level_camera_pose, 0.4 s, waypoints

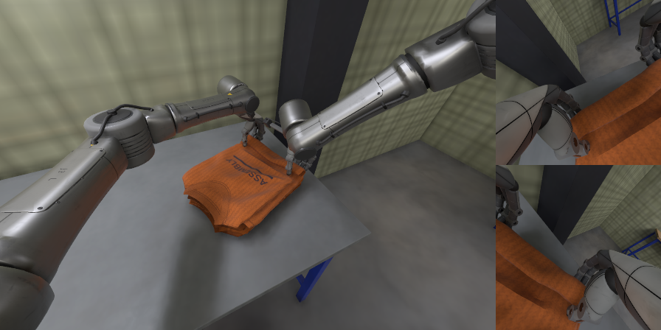R 159 470 503, -12 99 -12, 71 17 69, 49, tips 13 18 134, 24 83 136, 6 83 135, -11 83 132. L 15 470 653, -12 99 -12, -71 -17 -68, 48, tips 13 -18 134, 25 -83 135, 7 -83 135, -12 -83 132. Base. Head 0 42. Camera 1362, 0 67 74, 100 0 0
R540618376488599488571517569049t500500500i500500500m500500500r500500500 L504617413488599488429483432048t500500500i500500500m500500500r500500500 B500500500 E500500

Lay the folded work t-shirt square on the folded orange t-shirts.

R541617376492599492571511569048t500501500 L505617414492599492429489431048m500501500
